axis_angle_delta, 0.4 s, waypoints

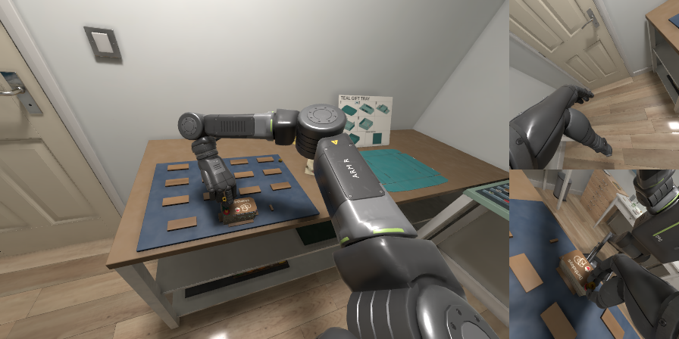R 464 -226 74, 0 0 -100, -100 -7 0, 11, tips 15 34 124, 24 60 125, 6 60 125, -10 40 62, -21 40 55. L 405 450 288, 0 0 -100, -100 0 0, 96, tips 15 12 123, 21 -106 124, 4 -106 125, -13 -107 122, -28 -104 102. Base. Head -38 30. Camera 153 -53 470, 59 -53 -61, -60 -79 11

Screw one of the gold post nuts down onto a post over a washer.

right position: 0.0 -0.1 0.0; rotation: 0.00 -0.01 -1.00 56.2; gripper: 0.0; thumb: 0.1 1.0 -0.3; index: -0.1 -0.5 -0.1; middle: 0.0 -0.4 -0.1; ring: 0.0 0.0 -0.3; little: 0.0 0.0 -0.3
left position: 0.0 -0.1 0.0
